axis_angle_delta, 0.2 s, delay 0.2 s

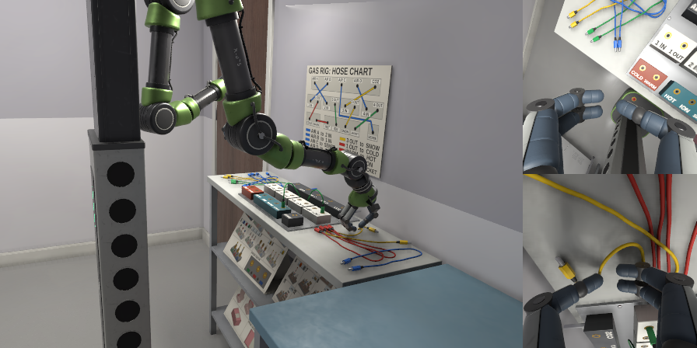R 577 -156 864, 1 17 -99, -100 5 0, 16, tips 0 -17 129, 12 16 130, -12 16 131. L 356 339 1062, 0 30 -95, 46 -85 -27, 16, tips 0 17 129, 12 -16 131, -12 -16 131. Base. Camera -215 -1118 1334, 41 88 -24, 91 -42 3

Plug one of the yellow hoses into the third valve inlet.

right position: 0.0 -0.1 0.9; gripper: 1.6; thumb: 0.0 0.0 0.0; index: 0.0 0.0 0.0; middle: 0.0 0.1 0.0
left gripper: 1.6; thumb: 0.0 0.0 0.0; index: 0.0 0.0 0.0; middle: 0.0 0.0 0.0
base: 0.0 0.0 0.0
